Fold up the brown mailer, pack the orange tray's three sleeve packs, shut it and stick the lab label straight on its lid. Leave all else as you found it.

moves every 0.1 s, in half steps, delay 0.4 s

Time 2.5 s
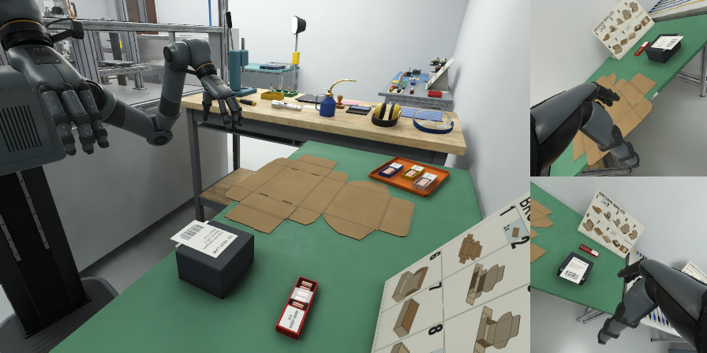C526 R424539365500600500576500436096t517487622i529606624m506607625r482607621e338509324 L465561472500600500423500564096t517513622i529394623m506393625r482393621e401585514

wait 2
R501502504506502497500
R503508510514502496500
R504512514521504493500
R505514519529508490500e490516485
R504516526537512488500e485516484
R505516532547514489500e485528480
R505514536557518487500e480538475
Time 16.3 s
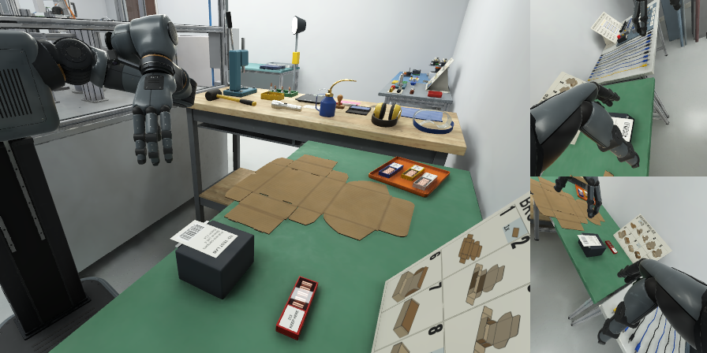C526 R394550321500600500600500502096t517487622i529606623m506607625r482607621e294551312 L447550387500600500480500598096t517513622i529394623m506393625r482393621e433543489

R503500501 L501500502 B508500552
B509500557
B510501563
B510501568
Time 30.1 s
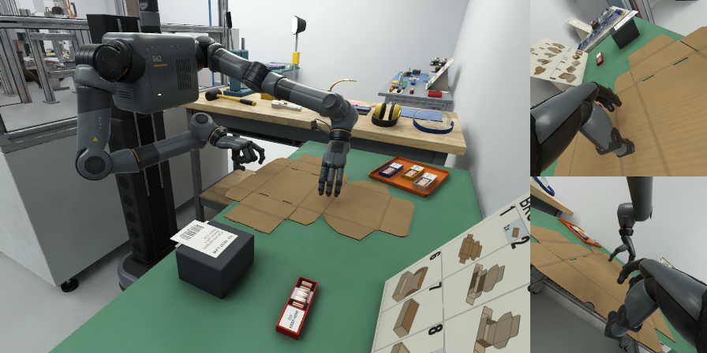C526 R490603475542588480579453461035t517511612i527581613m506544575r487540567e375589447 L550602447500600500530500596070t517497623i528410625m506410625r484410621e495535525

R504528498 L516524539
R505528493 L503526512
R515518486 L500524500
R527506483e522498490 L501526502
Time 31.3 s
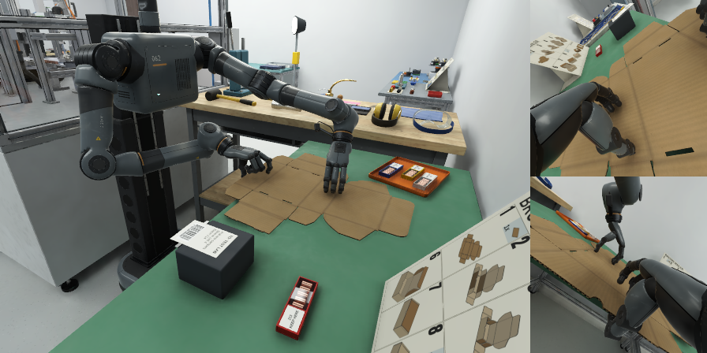C526 R497609471542589480579454460036t517511612i527581613m506544575r487540567e380589447 L557607462501600499527500596071t517499624i527411624m506411624r484410621e500545540

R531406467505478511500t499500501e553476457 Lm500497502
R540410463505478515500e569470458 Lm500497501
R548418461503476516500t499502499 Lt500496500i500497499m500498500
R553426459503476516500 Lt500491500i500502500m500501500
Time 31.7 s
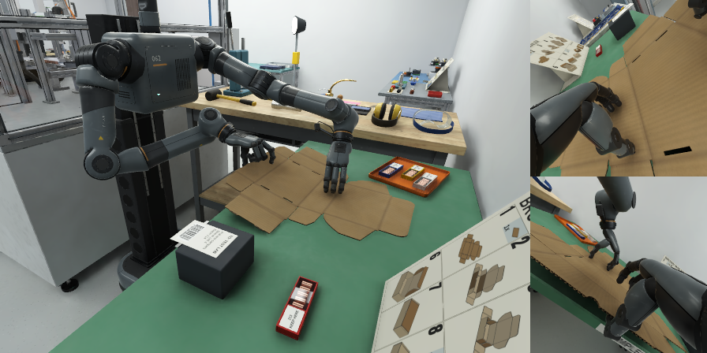C526 R498596468538591482582458462040t518508616i527584617m506544575r487540567e384588444 L557607462501600499527501596071t517498623i527410625m506411624r484410621e500545540

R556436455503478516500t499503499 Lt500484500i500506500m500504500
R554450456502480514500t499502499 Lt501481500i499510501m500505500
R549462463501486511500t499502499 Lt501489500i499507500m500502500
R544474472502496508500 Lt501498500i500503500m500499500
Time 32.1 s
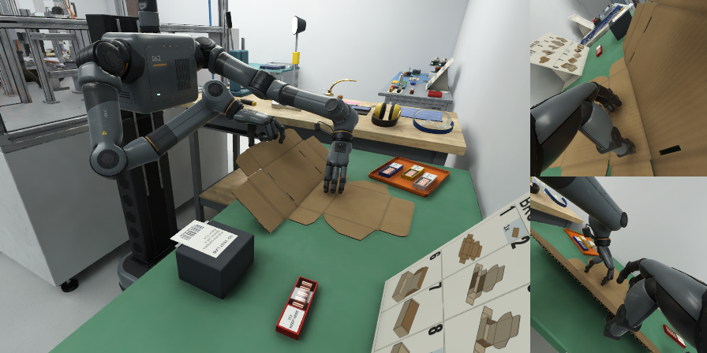C526 R506577461532594492591467476041t518507617i527584617m506544575r487540567e397582435 L557607462501600499527501596071t517497624i528409625m506411625r484410621e501545540

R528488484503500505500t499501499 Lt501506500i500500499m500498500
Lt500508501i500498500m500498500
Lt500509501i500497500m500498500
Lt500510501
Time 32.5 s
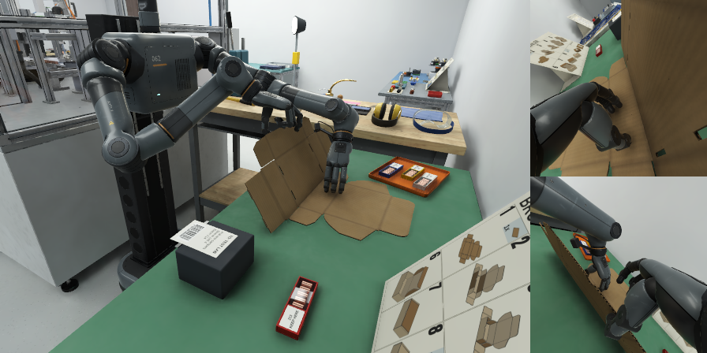C526 R516565453523597497597477489039t517509616i527584617m506544575r487540567e411572429 L557607461501600499527500596052t516483624i527415625m506414624r484410621e500544539

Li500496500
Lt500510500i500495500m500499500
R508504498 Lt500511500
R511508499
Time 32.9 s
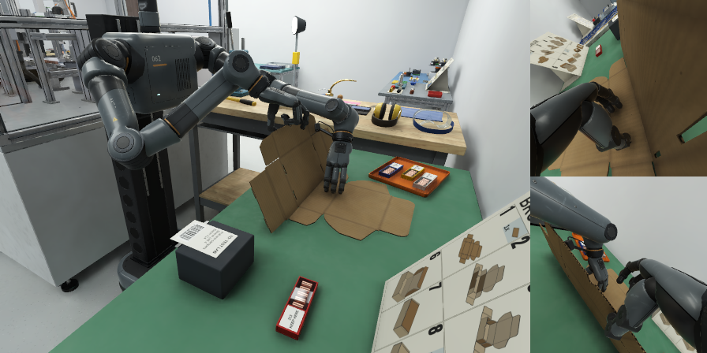C526 R518563451521598498597479489039t517509615i527584617m506544575r487540567e415570428 L557607461501600500527500596053t516484623i527416625m506412624r484410621e500544539

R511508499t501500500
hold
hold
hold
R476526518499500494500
